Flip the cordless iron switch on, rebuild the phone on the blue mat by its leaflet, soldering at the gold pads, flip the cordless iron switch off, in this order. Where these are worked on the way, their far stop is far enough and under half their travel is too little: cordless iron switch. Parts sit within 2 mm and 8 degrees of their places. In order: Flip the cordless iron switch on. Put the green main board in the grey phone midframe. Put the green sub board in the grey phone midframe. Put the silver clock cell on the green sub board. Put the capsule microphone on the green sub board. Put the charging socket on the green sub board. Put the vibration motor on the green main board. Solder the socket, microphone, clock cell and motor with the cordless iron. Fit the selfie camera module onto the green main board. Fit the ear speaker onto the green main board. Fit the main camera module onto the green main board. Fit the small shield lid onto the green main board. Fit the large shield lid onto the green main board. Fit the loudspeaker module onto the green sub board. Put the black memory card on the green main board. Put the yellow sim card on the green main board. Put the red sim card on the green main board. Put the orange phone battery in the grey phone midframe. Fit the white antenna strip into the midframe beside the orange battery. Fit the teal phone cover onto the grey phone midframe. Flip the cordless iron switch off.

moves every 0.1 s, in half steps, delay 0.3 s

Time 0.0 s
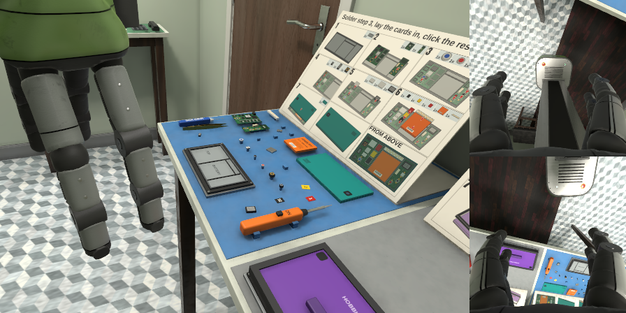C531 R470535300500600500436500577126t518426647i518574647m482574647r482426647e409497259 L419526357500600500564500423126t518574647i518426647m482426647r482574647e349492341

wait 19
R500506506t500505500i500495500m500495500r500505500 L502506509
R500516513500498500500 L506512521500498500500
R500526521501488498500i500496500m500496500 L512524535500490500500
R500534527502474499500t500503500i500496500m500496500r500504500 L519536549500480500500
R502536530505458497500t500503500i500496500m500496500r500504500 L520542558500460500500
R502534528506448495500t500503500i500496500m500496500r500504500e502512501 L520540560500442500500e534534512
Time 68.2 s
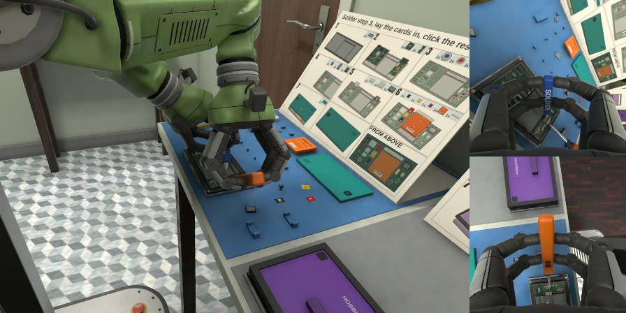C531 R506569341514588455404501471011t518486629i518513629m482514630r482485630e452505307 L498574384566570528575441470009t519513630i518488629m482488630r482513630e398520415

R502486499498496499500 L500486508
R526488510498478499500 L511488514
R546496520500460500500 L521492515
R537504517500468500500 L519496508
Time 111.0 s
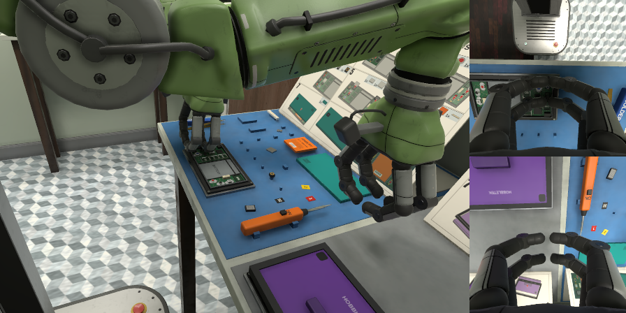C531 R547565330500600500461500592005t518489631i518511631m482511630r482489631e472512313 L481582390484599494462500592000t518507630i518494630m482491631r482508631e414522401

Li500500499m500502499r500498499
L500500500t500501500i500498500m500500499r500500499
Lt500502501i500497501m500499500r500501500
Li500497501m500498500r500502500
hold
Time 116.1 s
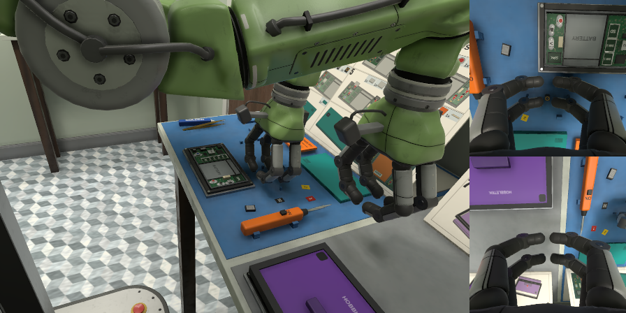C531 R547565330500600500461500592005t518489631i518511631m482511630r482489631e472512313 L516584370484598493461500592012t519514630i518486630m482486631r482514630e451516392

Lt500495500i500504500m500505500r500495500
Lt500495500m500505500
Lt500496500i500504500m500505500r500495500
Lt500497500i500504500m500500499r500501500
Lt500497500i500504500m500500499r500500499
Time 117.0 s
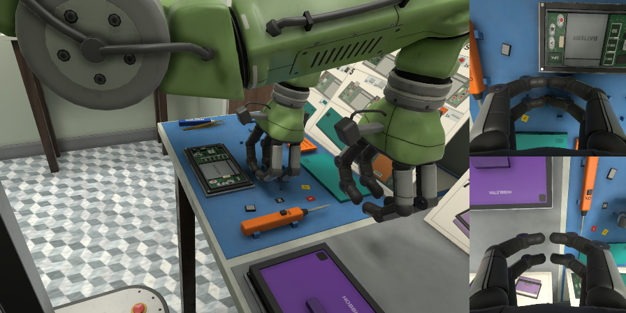C531 R547565330500600500461500592005t518489631i518511631m482511630r482489631e472512313 L516584370484598493461500592000t519507630i518492630m482490631r482511631e451516392

Lr500496498
Lt500498499i500503498m500506497r500494498
hold
Lt500499499i500501499m500504498r500496498
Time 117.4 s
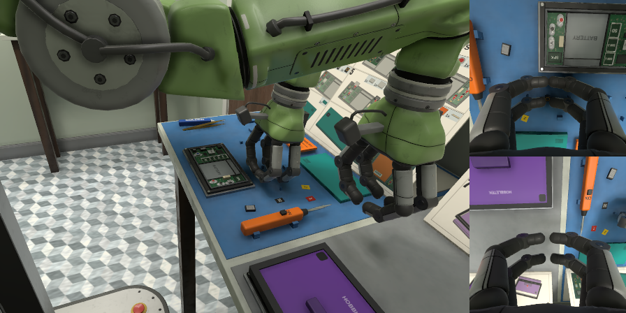C531 R547565330500600500461500592005t518489631i518511631m482511630r482489631e472512313 L516584370484599493461500592000t519507630i518493630m482490631r482510630e451516392

L498496501r500496498
L496490501
L482484511
L463484525
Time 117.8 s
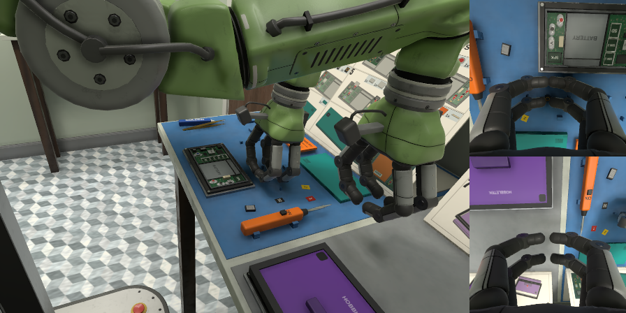C531 R547565330500600500461500592005t518489631i518511631m482511630r482489631e472512313 L516584370484599493461500592000t519507630i518494630m482490631r482510631e451516392

L442490541
L425494555
L415496562
L413498562
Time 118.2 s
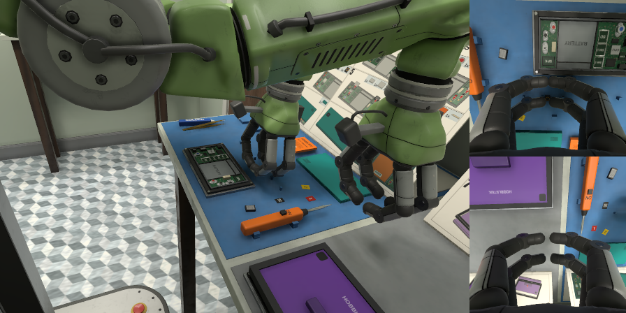C531 R547566330500600500461500592005t518489631i518511631m482511630r482489631e472512313 L513582372484599493461500592000t519507630i518493630m482490631r482510631e447517393

L421500556
L436502546501502502500
L457504531
L474506517
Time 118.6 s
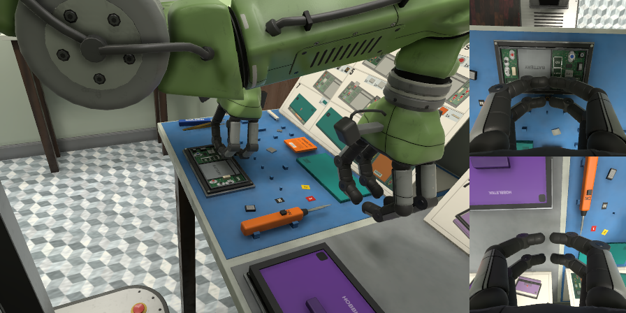C531 R547565330500600500461500592005t518489631i518511631m482511630r482489631e472512313 L496580384485599493461501592000t519507630i518493630m482490631r482510631e429521399

L487504509
hold
hold
hold
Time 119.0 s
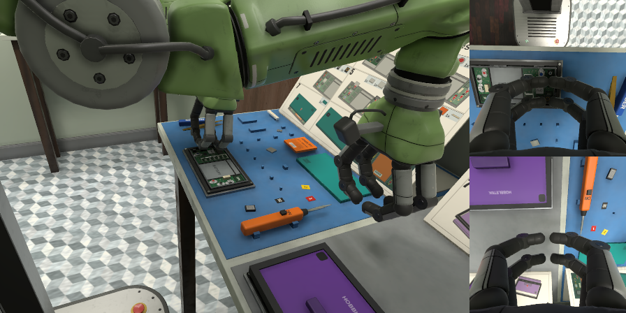C531 R547565330500600500461500592005t518489631i518511631m482511630r482489631e472512313 L487581391484598493462501592000t519507630i518493630m482490631r482510631e419522400

L498502499
L499504498
L499506498500498500500
L498504499
L498504501
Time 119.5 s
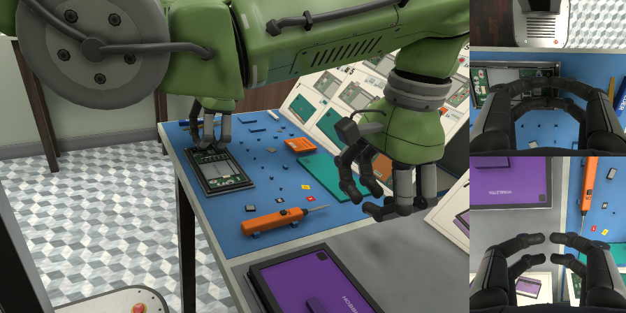C531 R547565330500600500461500592005t518489631i518511631m482511630r482489631e472512313 L486582392484598493462500592000t519507630i518493630m482490631r482510631e419522400

hold
L498502499t500501500i500499500m500502499r500498499
Lt500503501i500497501m500500499r500500499
Lt500504501i500495501m500498500r500501500
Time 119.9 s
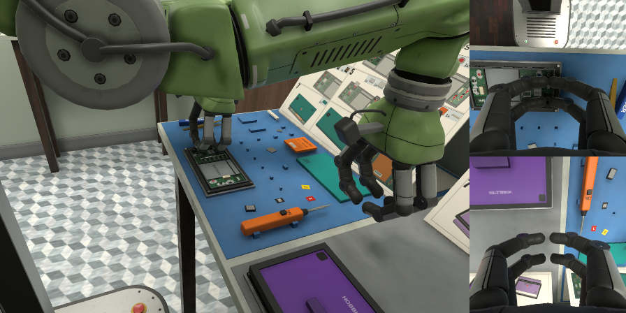C531 R547565330500600500461500592005t518489631i518511631m482511630r482489631e472512313 L486583392484598493461500592000t519507630i518493630m482490631r482510631e419522400

hold
Lr500502501
hold
Lr500501500
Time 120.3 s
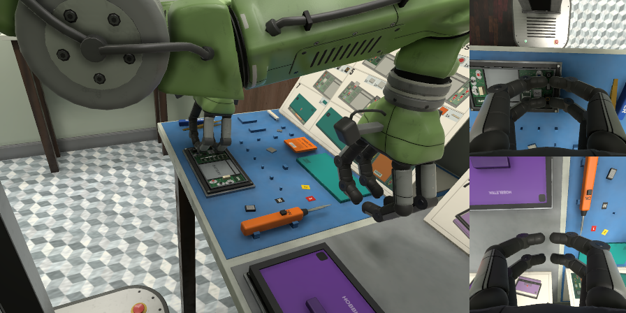C531 R547565330500600500461500592005t518489631i518511631m482511630r482489631e472512313 L486583392484598493461500592003t519510630i518491630m482490630r482510630e419522400

hold
hold
L498492499
L502484501501500496500t500497500i500503500m500502500r500497500
L514484508507500483500t500495500i500505500m500505500r500495500
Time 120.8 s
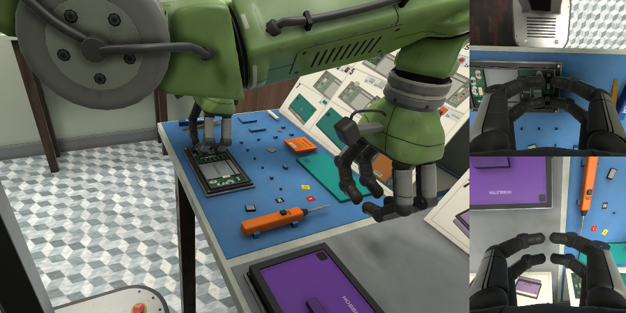C531 R547565330500600500461500592005t518489631i518511631m482511630r482489631e472512313 L486583392484598493461500592007t519511631i518488631m482489630r482512631e419522400

L527490514514500469500t500495500i500505500
L533498516516500461500t500496500i500505500m500505500r500495500
L533504516515500463500t500500499i500502499m500502499r500498499
L520506510509500476500t500494496i500510494m500510494r500490494
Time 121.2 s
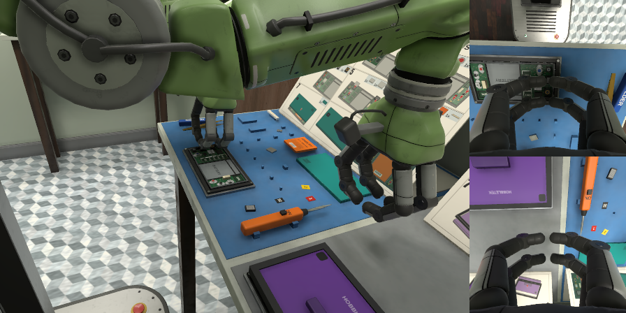C531 R547566330500600500461500592005t518489631i518511631m482511630r482489631e472512313 L489581393491600497461500592000t519508631i518491631m482491630r482509631e418522400

L508508502t500497498i500506497m500505497r500495497
L500512500t500498500i500503499m500503499r500497499
L498514499t500499499i500503499m500502499
L498514501t500499499i500502499
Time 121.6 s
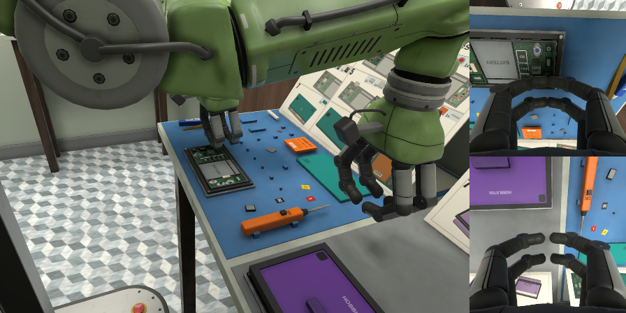C531 R547565330500600500461500592005t518489631i518511631m482511630r482489631e472512313 L495581396512599505461500592000t519506630i518494630m482494630r482506630e411523401

L498518501t500493496i500511493m500511493r500489493
L498516501t500487492i500519487m500519486r500481485
Lt500485491i500522485m500523483r500477482
L496514501r500478483
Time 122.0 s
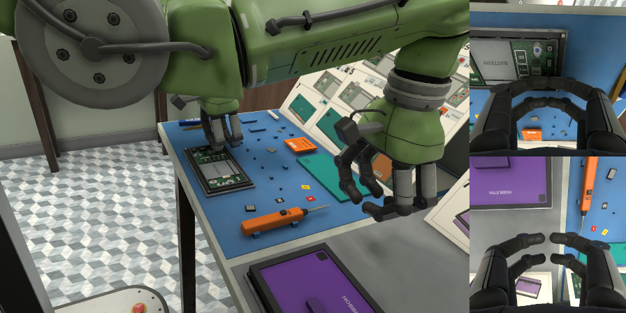C531 R547565330500600500461500592005t518489631i518511631m482511630r482489631e472512313 L495583395513599505461500592000t519506629i518494629m482494630r482506630e411523401

Lm500521484
L496512501
L496504501t500491495i500516491m500515489r500484488
L495494503t500499500i500504499m500504497r500496497
L501488504t500505502i500495502m500495501r500505501
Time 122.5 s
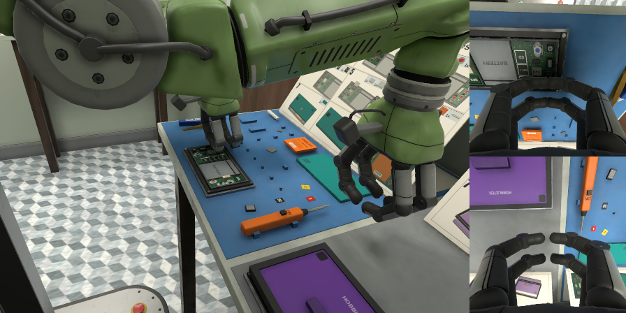C531 R547565330500600500461500592005t518489631i518511631m482511630r482489631e472512313 L495584395512599505461500592000t519505628i518495628m482495629r482505629e411523401

L508484509501496498500i500495502
L522488517499482504500t500509502i500490502m500490502r500509501
L536494525497468510500t500507501i500492501m500492501
L556496536494454513500r500506500
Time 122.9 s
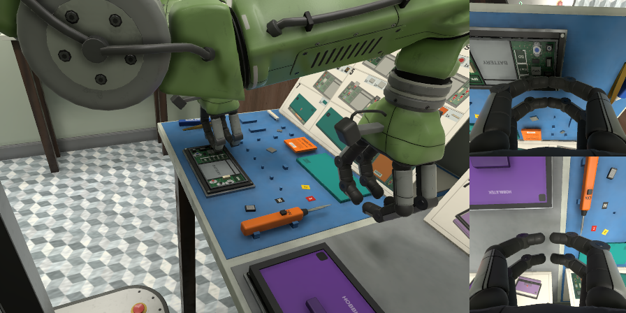C531 R547566330500600500461500592005t518489631i518511631m482511630r482489631e472512313 L495582396512599505461500592000t519507629i518494629m482494629r482507630e411523401

L568498545491446516500
L573498549489442517500
L572496551489440516500
L571496550488440513500
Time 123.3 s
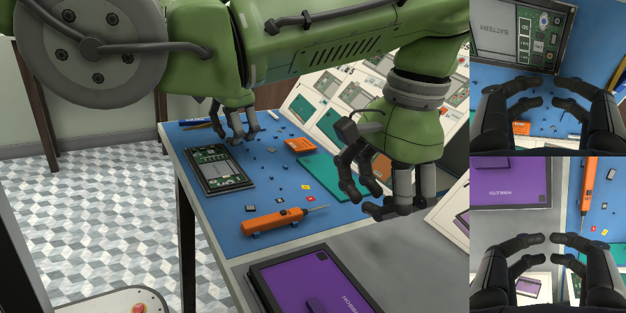C531 R547565330500600500461500592005t518489631i518511631m482511630r482489631e472512313 L503581401506600504443500582015t519515631i518485631m482485631r482515631e422523400

L567496549486442512500
L556496542487450509500
L544498534488460505500
L527502523493476502500
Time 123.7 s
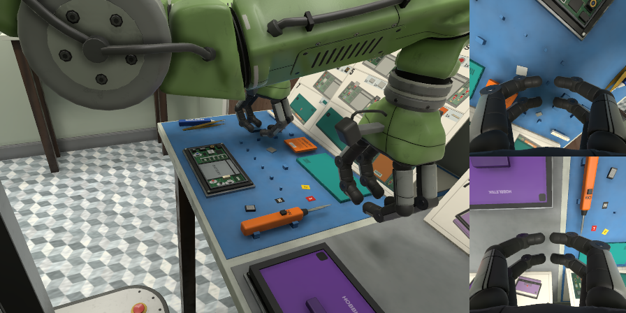C531 R547566330500600500461500592005t518489631i518511631m482511630r482489631e472512313 L518581411493600495414497550016t519516631i518484631m482484631r482516630e446518404

L515504513498488499500
L505504504
hold
hold
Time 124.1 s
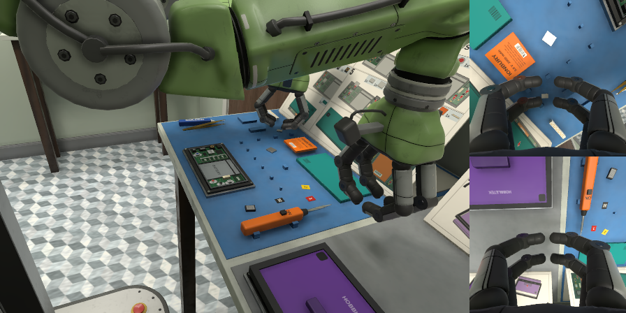C531 R547566330500600500461500592005t518489631i518511631m482511630r482489631e472512313 L528581418490598485403494524016t519516631i518484631m482484631r482516630e459512411

hold
L498506501
L498512501
L498516501500498500500
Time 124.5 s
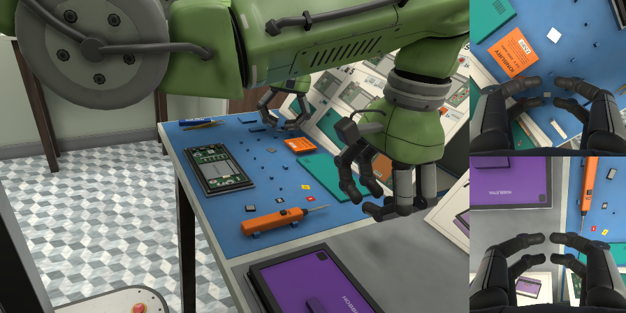C531 R547565330500600500461500592005t518489631i518511631m482511630r482489631e472512313 L529582419491598484402495521016t519516631i518484631m482484631r482516630e460512411

L498516501
L498514499
L498508499
L498504499
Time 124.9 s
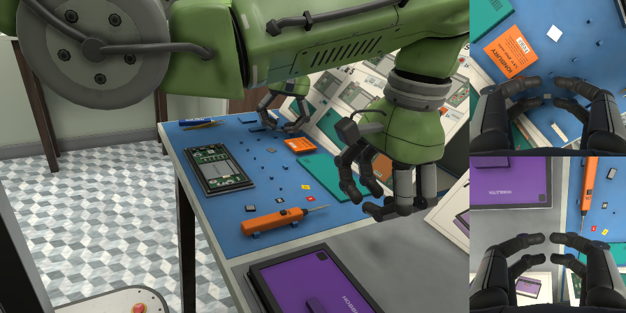C531 R547565330500600500461500592005t518489631i518511631m482511630r482489631e472512313 L529584419491598484402495521016t519516631i518484631m482484631r482516630e460512411

hold
hold
Lt500496500i500503500m500502501r500497500
Lt500494500i500505500m500504500r500495500
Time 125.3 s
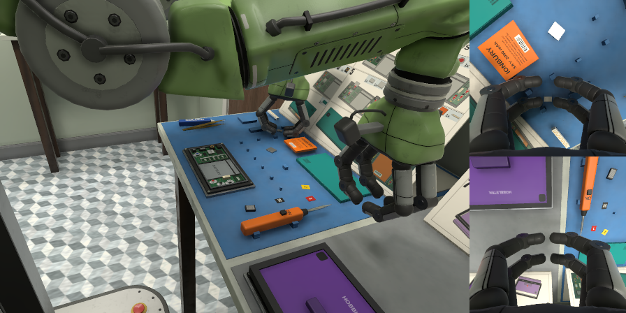C531 R547565330500600500461500592005t518489631i518511631m482511630r482489631e472512313 L529586419491598484402495521016t519516631i518484631m482484630r482516630e460512411

Li500505500m500505500
L496502501t500496500i500505500m500505500r500495500
Lt500497500i500505500m500504501r500495500
Lt500497500i500505500m500500501r500499500
Lt500497500i500505500r500500499
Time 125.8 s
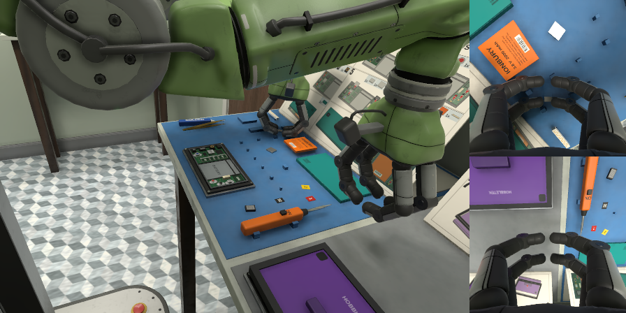C531 R547566330500600500461500592005t518489631i518511631m482511630r482489631e472512313 L529586419492598484402495521007t519511631i518488631m482487630r482513631e460512411

Lt500496500r500500499
Lt500500499i500502498m500503499r500496498
Lt500498497i500505496m500506497r500493497
hold
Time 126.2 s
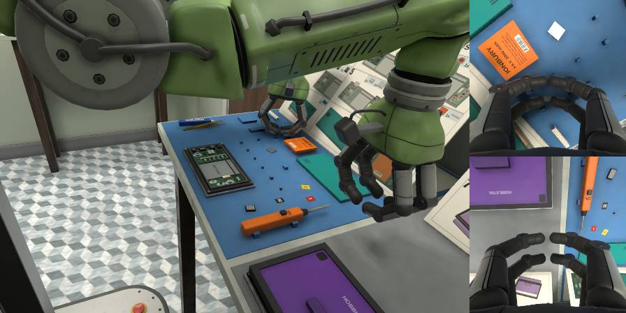C531 R547565330500600500461500592005t518489631i518511631m482511630r482489631e472512313 L529586419492598485402495521000t519508631i518493631m482488631r482512631e460512411

Li500505497m500507497r500493497
Li500505497r500492497
hold
L496496501
L494488498498502499500
L483478489498506499500r500493496
L467472478500512500500t500499500i500501499m500504498r500496498
L443478460500526500500t500499500
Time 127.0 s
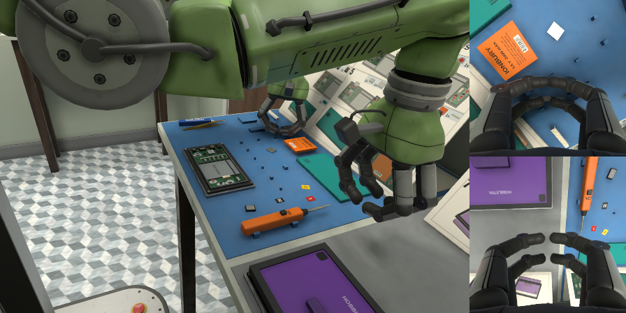C531 R547565330500600500461500592005t518489631i518511631m482511630r482489631e472512313 L529586419491598484402495521000t519507629i518495630m482487631r482511631e460512411

L424484446500542500500t500499500
L414490439499550502500
L413494436499552502500t500500499
L413498436499554502500
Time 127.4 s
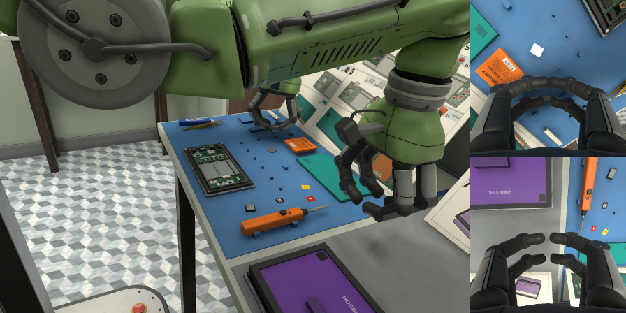C531 R547566330500600500461500592005t518489631i518511631m482511630r482489631e472512313 L523582415491598485405495530000t519507630i518494630m482487631r482511631e453515408

L411500436499556502500
L411500436499556502500t500499500
L412500438499556502500
L426500447499550502500
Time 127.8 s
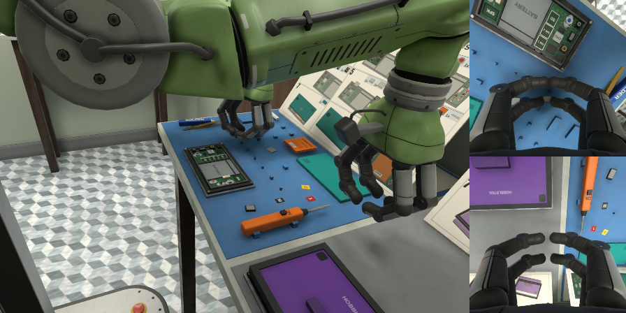C531 R547565330500600500461500592005t518489631i518511631m482511630r482489631e472512313 L502580400485598491425495566000t519508629i518494630m482487631r482511631e436520402

L442502458499540502500
L464506475498522501500
L481510488498508499500
hold
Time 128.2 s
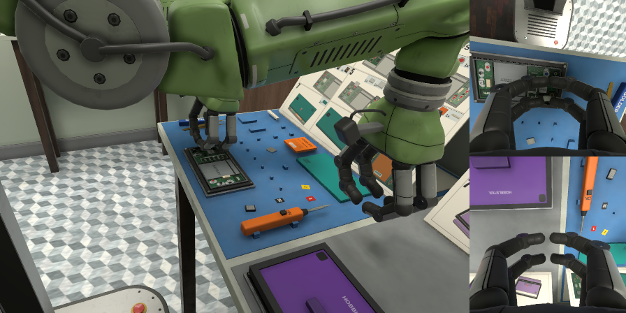C531 R547565330500600500461500592005t518489631i518511631m482511630r482489631e472512313 L487580389483598497452495588000t519508630i518494630m482487631r482511631e421522400

L496502499
L498500499
hold
hold
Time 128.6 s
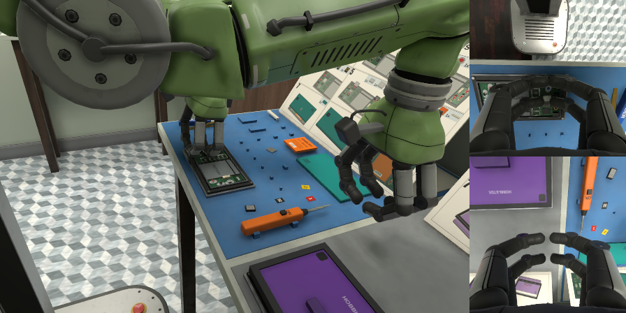C531 R547565330500600500461500592005t518489631i518511631m482511630r482489631e472512313 L482582386483598498461495592000t519508630i518494630m482487631r482511631e417522400

L498502499
L498504499501500502500
L498504499
L499504502500500500500
L498504501
hold
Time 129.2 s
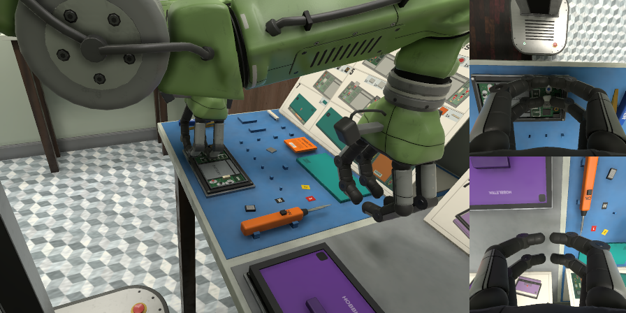C531 R547565330500600500461500592005t518489631i518511631m482511630r482489631e472512313 L482582386482598498461495592000t519508630i518494630m482487631r482511631e418522400

L498500499t500501500i500499500m500503499r500498498
L498500499t500504501i500495501m500501500r500500499
Lt500505501i500493501m500499500r500502499
Lt500505501i500494501r500503500
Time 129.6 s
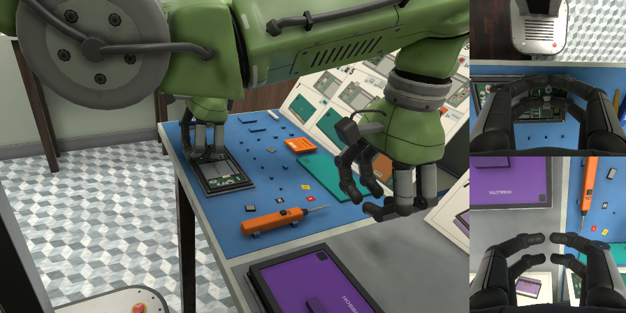C531 R547565330500600500461500592005t518489631i518511631m482511630r482489631e472512313 L482583386482598498461495592000t519508630i518494630m482487631r482511631e418522400

Lr500503500
Lt500501500i500498500r500502500
hold
hold
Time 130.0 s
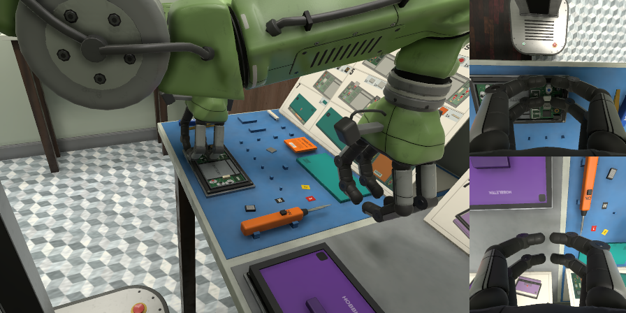C531 R547565330500600500461500592005t518489631i518511631m482511630r482489631e472512313 L482583386482598498461495592007t519512631i518489630m482487631r482512630e418522400

hold
L498494499
L498490499t500497500i500503500m500503500r500498500
L494492500495500494500t500494500i500505500m500505500r500495500
L490498499493500489500i500505500m500505500
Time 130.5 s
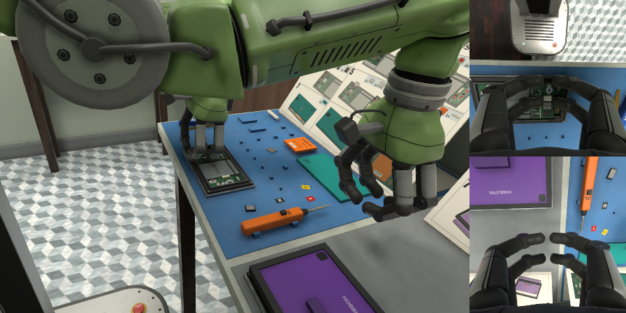C531 R547565330500600500461500592005t518489631i518511631m482511630r482489631e472512313 L482583386482598498461495592011t519514631i518487631m482487631r482514630e418522400

L490502499495500490500t500496500i500505500m500505500r500495500
L494506500t500496500i500505500m500506500r500495500
L498510499t500496500i500505500r500495500
L500512500t500499499i500503498m500503498r500497499
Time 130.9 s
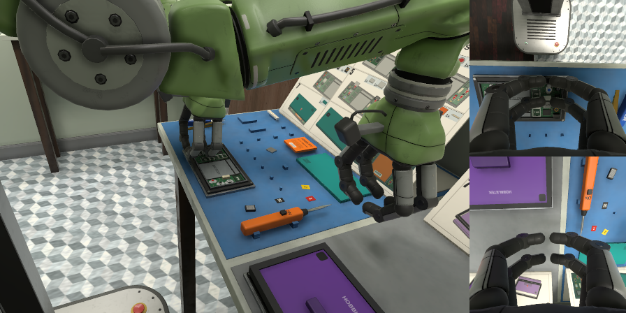C531 R547566330500600500461500592005t518489631i518511631m482511630r482489631e472512313 L482582386485599495461499592003t519509631i518490631m482490631r482510630e415522401

L500514500t500497497i500506496m500505497r500495497
L498516501t500498498i500505497m500504498r500496498
L498514501
Lr500496500
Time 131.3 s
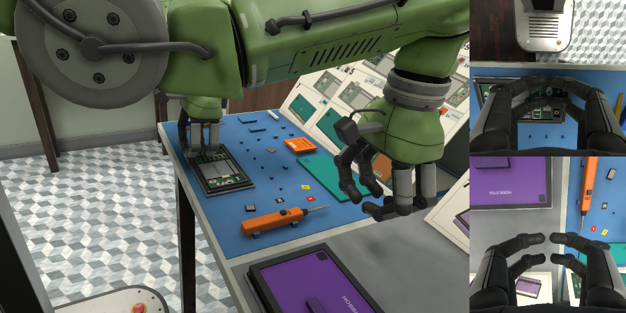C531 R547565330500600500461500592005t518489631i518511631m482511630r482489631e472512313 L481583385488599494461500592000t519506632i518493632m482495630r482507630e413523401

hold
Li500504498m500503500r500497500
L498510501i500503498
L498502501t500500499i500501499m500500501r500499501
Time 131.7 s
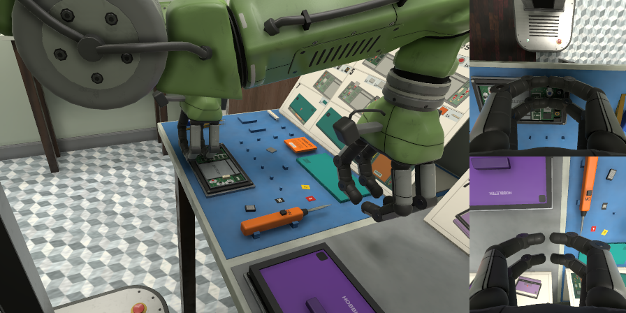C531 R547565330500600500461500592005t518489631i518511631m482511630r482489631e472512313 L481584385489599495461501592000t519506631i518494631m482495629r482507629e413523401

L498494501t500503500i500497500m500496502r500502502
L501488502t500505500i500494500m500493502r500505502
L510482503499498502500i500496500m500495501r500503501
L529484509501492502500t500507500i500492500m500492500r500508500
L552490515501486502500t500509500i500491500m500491500r500509500
